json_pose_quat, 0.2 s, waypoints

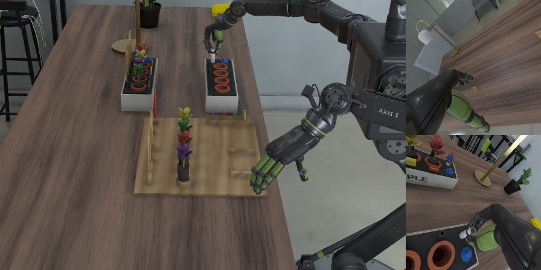R 476 -713 118, 0 2 -100, 77 -64 -1, 9, tips 15 34 124, 24 59 125, 6 56 125, -10 43 56, -22 42 51. L 368 421 258, 0 0 -100, -96 -26 0, 96, tips 15 12 123, 21 -106 124, 4 -106 125, -13 -107 122, -28 -104 102. Base. Camera 576 1563 1008, -3 -87 -49, -100 1 3
{"right": {"position": [0.476, -0.713, 0.118], "rotation": [0.007, -0.906, -0.423, -0.003], "gripper": 0.009, "thumb": [0.015, 0.034, 0.124], "index": [0.024, 0.059, 0.125], "middle": [0.006, 0.056, 0.125], "ring": [-0.010, 0.043, 0.056], "little": [-0.022, 0.042, 0.051]}, "left": {"position": [0.368, 0.421, 0.258], "rotation": [0.001, -0.795, 0.607, -0.002], "gripper": 0.096, "thumb": [0.015, 0.012, 0.123], "index": [0.021, -0.106, 0.124], "middle": [0.004, -0.106, 0.125], "ring": [-0.013, -0.107, 0.122], "little": [-0.028, -0.104, 0.102]}, "base": [0.000, 0.000, 0.000]}

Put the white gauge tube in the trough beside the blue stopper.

{"right": {"position": [0.477, -0.713, 0.113], "gripper": 0.000, "thumb": [0.017, 0.045, 0.121], "index": [0.023, 0.052, 0.123], "middle": [0.006, 0.053, 0.124], "little": [-0.021, 0.041, 0.052]}, "left": {"position": [0.367, 0.421, 0.259]}}
